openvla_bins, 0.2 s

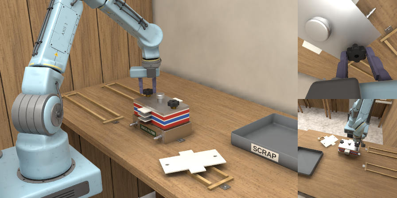R 14 -35 1513, 6 94 35, -100 4 6, 35. Base. Camera 634, -5 -94 -35

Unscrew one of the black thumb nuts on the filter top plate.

126 126 134 124 45 97 91 128 128 128
